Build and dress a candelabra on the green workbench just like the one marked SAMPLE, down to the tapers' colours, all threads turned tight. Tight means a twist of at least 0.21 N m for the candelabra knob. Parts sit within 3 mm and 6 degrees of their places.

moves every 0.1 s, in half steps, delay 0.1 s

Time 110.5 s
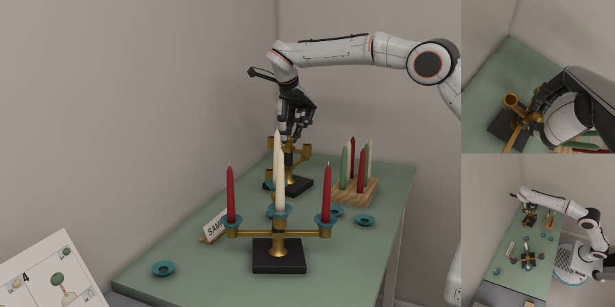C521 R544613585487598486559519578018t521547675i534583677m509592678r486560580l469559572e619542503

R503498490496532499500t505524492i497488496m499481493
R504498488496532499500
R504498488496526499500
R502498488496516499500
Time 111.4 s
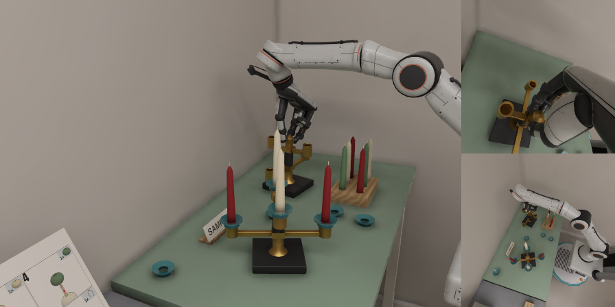C521 R544613586484598490579518558018t519547675i534582677m510592678r485561579l469559572e614550506

Rt500499500m500501500
Rt500498500i499501500m500501500
Rt500498500i499500499m499501499
Rt500496500i499501499m500503500
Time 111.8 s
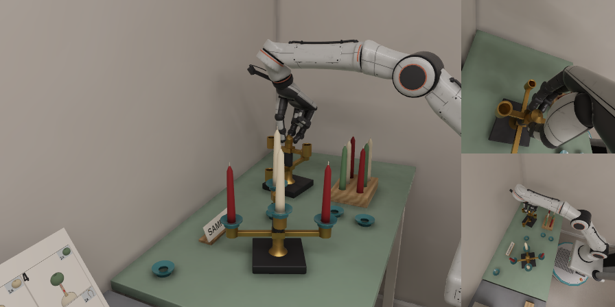C521 R544613585484598490580519558024t520545676i536587678m511595679r485561579l469559572e613550506

Rt501494500i499507499m499504499r500500504l501497504
Rt501495501i499508500m499502500r500498505l501496505
Rt501497501i498507500m499498500r500497510l500499506
Ri498504500r500499506l501499504
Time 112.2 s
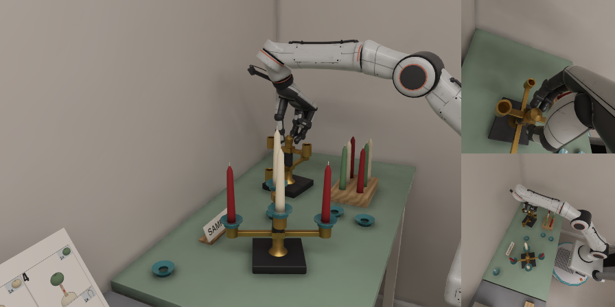C521 R544613584484598489580519557036t520539676i535595678m509598678r486559584l469556577e613550506

Rt501499500i499500500r500501505
Ri500498500r500500503l501500502
Rr500499504l500501504
Rr500499502l500500502
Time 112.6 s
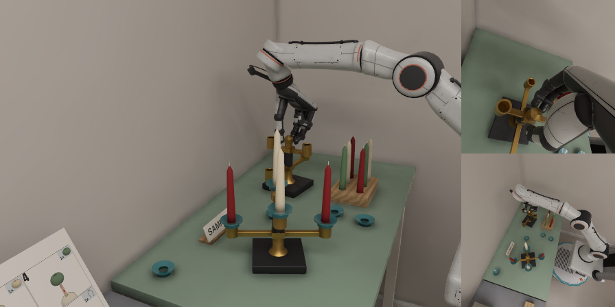C521 R544613584484598489580519557037t521538676i533596678m509596678r486558591l470556581e613550506

Rm500498500r500499502l501499503
R504494503500484500500t500501500
R507492507500462500500t501507499i500498500m500496499r500500499l501500500
R507490509500438502500t501513497i500495499m499494498r500500496l501501496
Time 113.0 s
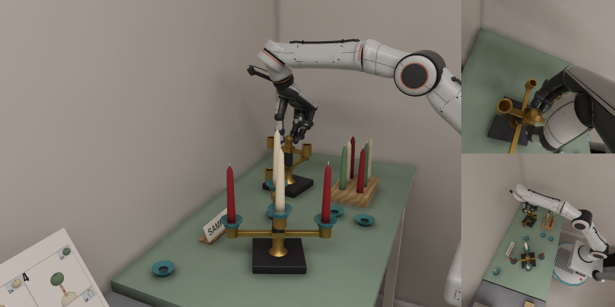C521 R544613585485598487575519564035t521538676i533596678m509594678r486557594l470555584e614549506

R501492504500416502500t501515496i499493498m499493497r500500496
R500496502502416502500t499495502i500500501m500503501r500500502l500500502
R502500502502432502500t498492502i501504501m501503501
R502504500502458502500t499501500i500501500m501499500r500500502l500500502
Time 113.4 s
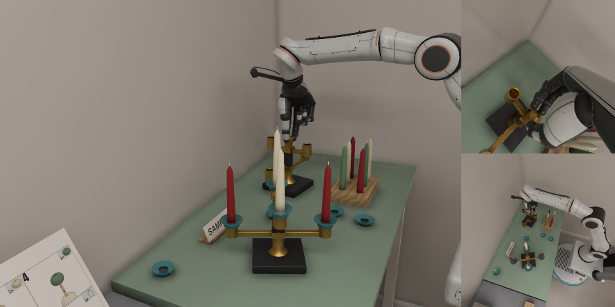C521 R544612585495598481529520594028t522543676i533592678m509592677r486557593l470556583e623539501

R502504498502482502500t501517495i499492498m500491497r500501496l500501497
Rt502527492i498487497m499486496r500500496l501501496
Rt499497501i501503501m500502501r500500502l501499502
Rt500507498i500501500m500498499r500500502l500499502
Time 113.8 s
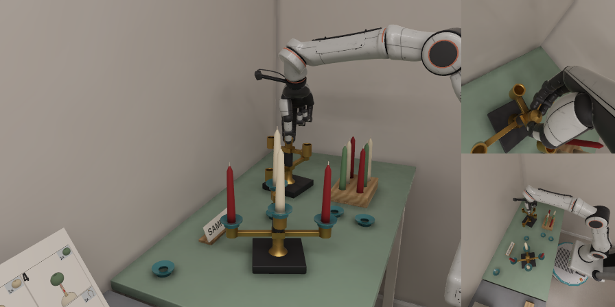C521 R545613585497598480516520597022t522545676i533589677m509589677r486557590l470556581e627536500

R502498500t502518495i499495499m500493497r500501497l500500498
Rt502526491i498489497m499489496r500500496l501501496
Rm499489496r500500496l501501496
Rt502526492i499490497m499488496r500500496l501501497
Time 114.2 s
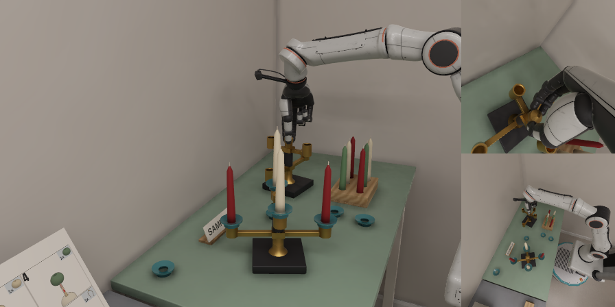C521 R544613585496598481516520597021t522546675i533589677m509588677r486557589l470556580e627536499

Rr500501496l501501497
Rr500501496l500501497
Rr499501496l500501497
hold
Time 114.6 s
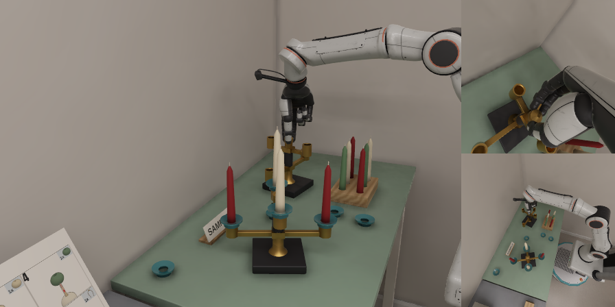C521 R544613585496598481516520597021t521546676i533588677m508588677r486558584l470558576e627536499

Rr499501497l500501497
R502498500500506500500
R500498498500518500500r500502498
R501498496500530500500
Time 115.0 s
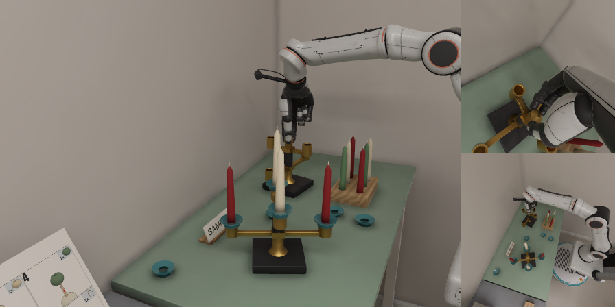C521 R544613585496598481520519596021t521546676i533588677m508589677r486559581l469559573e626536499

R503498496500538500500
R503498496498540500500t506525491r500501499l500501500
R505498497498540500500
R504498499498540500500t509524492m500485494
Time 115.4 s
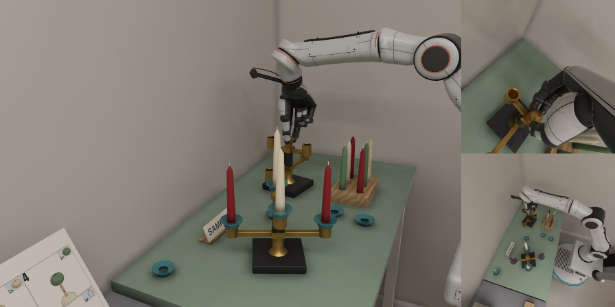C521 R544613585490598483545519587020t517547675i534588677m508590678r486561580l469559572e623539501

R504498499498538500500
R505498497498536500500
R503498496498536500500t512524492
R503498496496534499500
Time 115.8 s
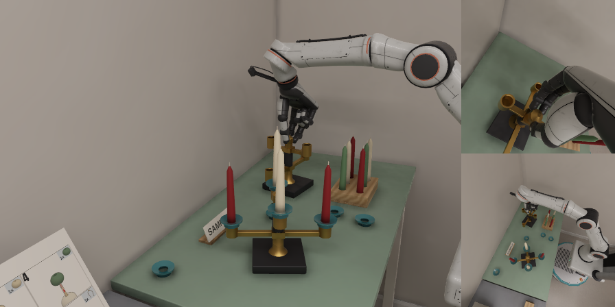C521 R544613585486598487567519572020t516548675i534588677m509590678r486561579l469560572e618543503

R503498496496532499500
R503498496496524499500t514524492
R503498496498512500500
Rt516524492
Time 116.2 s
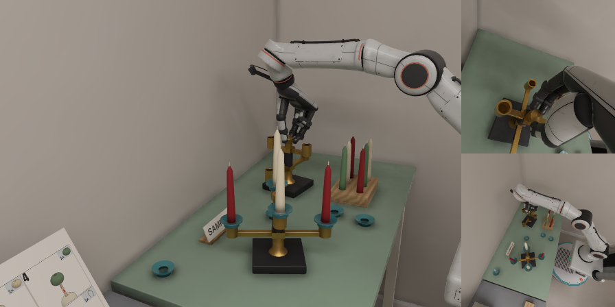C521 R544613585484598489579520558020t515548675i534588677m509590677r486561579l469560572e614549506

R502498498498502500500
hold
Rt514523492i497490497m499487494
Rt508511497i498495499m500494498
Rt500499500i500501500m500500501
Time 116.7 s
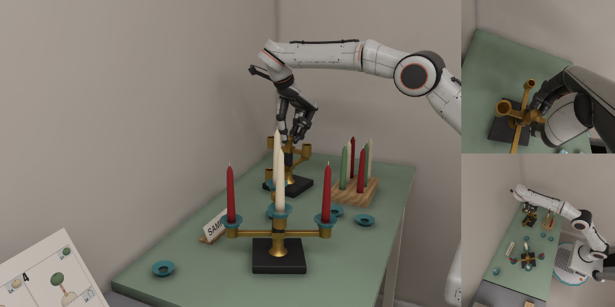C521 R544613585484598489579519557019t516548675i534588677m509589677r486561579l469560572e614549506

Rm500501500
Rt500499500i500501500m500502500
Rt500498500i500502500
Rt500497500i500503500m500503500
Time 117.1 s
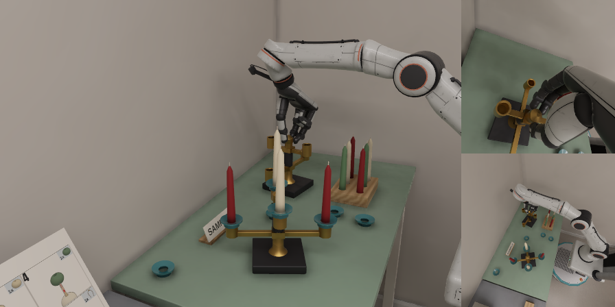C521 R544613585484598489580520557024t516546675i535591677m509591678r486561579l469560572e614550507

Rt500496500i500504500m500504500
Rt501498500i500502500
Rt503496500m500501500r500497504l501498504
R502498498t504497501i499499500r500495505l500498504
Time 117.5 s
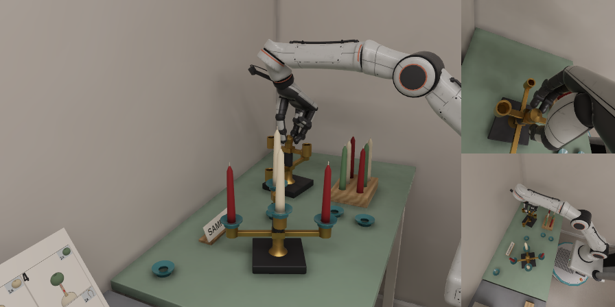C521 R544613585484598489580520557031t516542675i535595677m509595678r486561579l469560572e614550507

Rt504497501i499500501r500498508l501497508
Rr500499505l500499505
Rr500500504l500500504
Rt501499500r500500503l501500502
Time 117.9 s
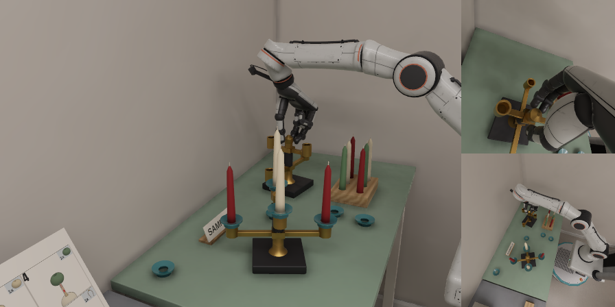C521 R544613584484598489580520557035t520539676i534595678m509595678r486557588l469556580e614550507

Rt501500500i500499500r500500505l501499504
R502496502500486500500t501502500i500498500m500499500l501499503
R503492505500466500500t501506499i500496499m500497499r500501500l501500500
R503490505500440500500t500501500i500499500m500499500r500500501l501500500
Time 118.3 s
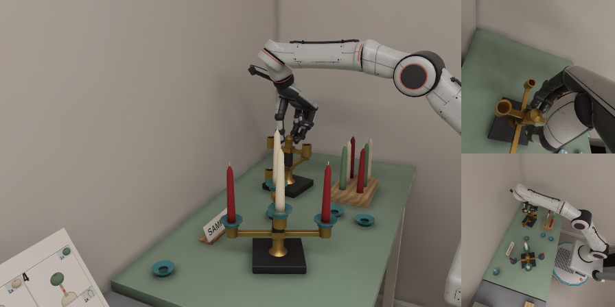C521 R544613585484598488577520560034t521539676i534594678m509595678r486557593l470556584e614549506

R501492504500416500500i500501500l500500501
R500496502500414502500
R500500500501430504500
R500504500501456504500t500504500i500495500m500496500
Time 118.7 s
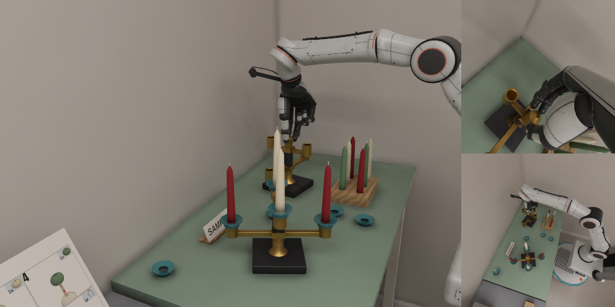C521 R545612585494598480536520591032t522540676i534593678m509594678r486557594l470556585e623539502

R500502498502480502500
R502500500t500504500i500495500m500495500
Rt500498500i500499500m500496500
Rt499500500i500499500m501500500
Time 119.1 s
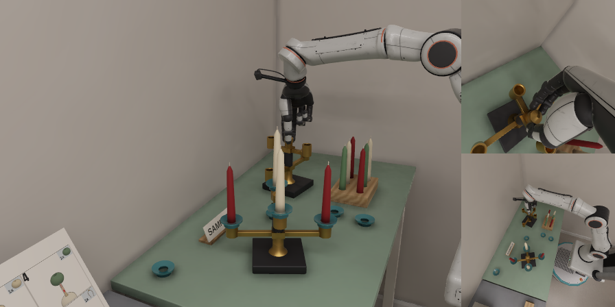C521 R545613585497598480516520597025t522543677i534589678m509590678r486557594l470556585e626536500

Rt501511497i499494498m500497498r500501498l501500498
Rt502520495i498490497m499492497r500500496l501500496
Rm499492497r500500496
Rt502518495i498490497m500492497r500500496l501501496
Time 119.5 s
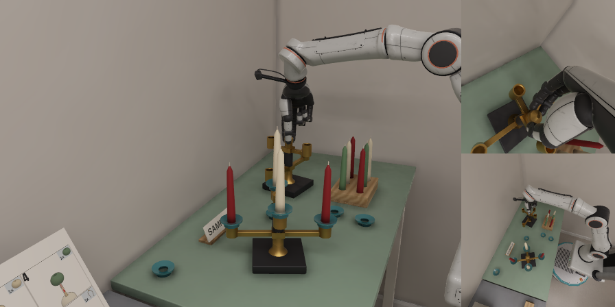C521 R545613585496598480516520597022t521544676i533587678m509588677r486557591l470556582e626536500

Rt502519495r500500496l501501496
Rt502519494r500500496
R502498498t502520494m499492497r499501496l500501497
Ri499489497r499501496l500501497
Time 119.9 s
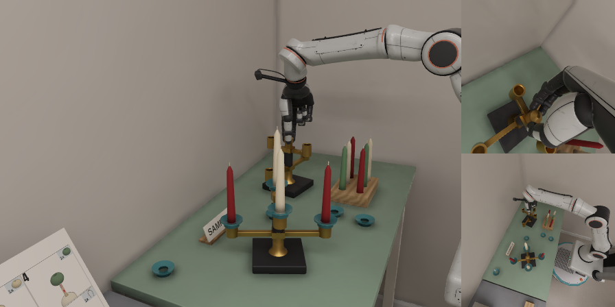C521 R545613585496598480516520597021t522545676i533587678m509588677r486557586l470557577e626536500

Rt502521493m499491496r500501496l500501497
R502498498500506500500i498489496r500501497l500501497
R500498498500516500500t502522493i498489496m500490496r500502498
R500498498500528500500i498488496r499502498
